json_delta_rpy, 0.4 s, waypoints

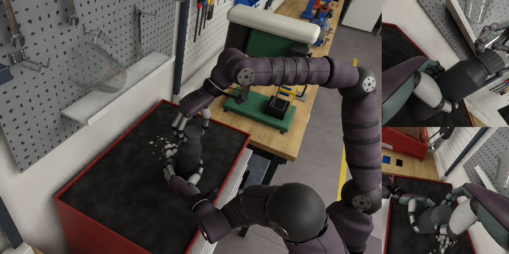R 604 -57 231, -2 -1 -100, 62 79 -2, 46, tips 16 11 140, 24 71 140, 6 74 139, -10 37 58, -23 35 52. L 607 -59 105, 33 -94 0, -94 -33 0, 71, tips 15 1 140, 21 -85 141, 4 -85 141, -12 -86 135, -28 -83 120. Camera 369 573 826, 28 -71 -65, -89 -45 12

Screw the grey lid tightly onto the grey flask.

{"right": {"position": {"x": 2.3, "y": 1.7, "z": -2.1}, "rotation": {"roll": 0.2, "pitch": -0.6, "yaw": -48.5}, "grip": 0.28, "thumb": {"thumb_x": 1.6, "thumb_y": 27.6, "thumb_z": -5.1}, "index": {"index_x": -1.9, "index_y": -12.7, "index_z": -2.9}, "middle": {"middle_x": -0.4, "middle_y": -13.7, "middle_z": -4.4}, "ring": {"ring_x": 0.0, "ring_y": 0.1, "ring_z": 0.0}, "little": {"little_x": 0.2, "little_y": -0.6, "little_z": -0.4}}, "left": {"position": {"x": 0.2, "y": 0.2, "z": -0.2}, "rotation": {"roll": -0.1, "pitch": 0.0, "yaw": 0.1}, "grip": 0.49, "thumb": {"thumb_x": -1.4, "thumb_y": -31.1, "thumb_z": -2.0}, "index": {"index_x": -1.0, "index_y": 15.9, "index_z": -2.1}, "middle": {"middle_x": 0.2, "middle_y": 9.8, "middle_z": -1.4}, "ring": {"ring_x": 0.5, "ring_y": 4.9, "ring_z": -0.6}, "little": {"little_x": 0.1, "little_y": 0.7, "little_z": 0.1}}}
